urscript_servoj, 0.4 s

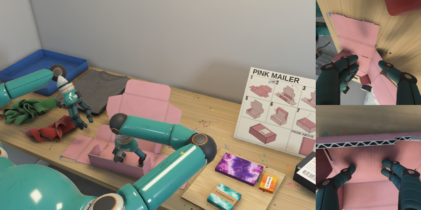R joints 122 55 -77 121 81 -83 -3, 477 -41 22, 28 7 -96, -12 99 4, 59, tips 0 -38 146, 12 39 146, -12 37 146. L joints 101 81 -56 92 127 -83 -129, 527 205 84, -13 -57 -81, 95 17 -27, 46, tips 0 32 145, 12 -31 147, -12 -31 147. Torso joints 312. Base. Camera -320 -630 954, 71 41 -57, 47 -88 -4
servoj([2.1370, 0.9620, -1.3509, 2.1037, 1.4156, -1.4477, -0.0451]) # right
rq_move(135) # right
set_thumb([0.000, -0.038, 0.146]) # right
set_index([0.012, 0.039, 0.146]) # right
set_middle([-0.012, 0.037, 0.146]) # right
servoj([1.7669, 1.4112, -0.9816, 1.6003, 2.2132, -1.4530, -2.2500]) # left
rq_move(161) # left
set_thumb([0.000, 0.032, 0.145]) # left
set_index([0.012, -0.031, 0.147]) # left
set_middle([-0.012, -0.031, 0.147]) # left
set_torso([0.312])
set_base([0.000, 0.000, 0.0000])

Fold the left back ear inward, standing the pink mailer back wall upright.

servoj([2.1275, 0.9494, -1.3727, 2.1002, 1.4011, -1.4552, -0.0453]) # right
rq_move(145) # right
set_thumb([0.000, -0.036, 0.145]) # right
set_index([0.012, 0.032, 0.147]) # right
set_middle([-0.012, 0.038, 0.146]) # right
servoj([1.7187, 1.1987, -1.0062, 1.3061, 2.2943, -1.5194, -2.2980]) # left
rq_move(159) # left
set_thumb([0.000, 0.032, 0.146]) # left
set_index([0.012, -0.032, 0.147]) # left
set_middle([-0.012, -0.032, 0.147]) # left
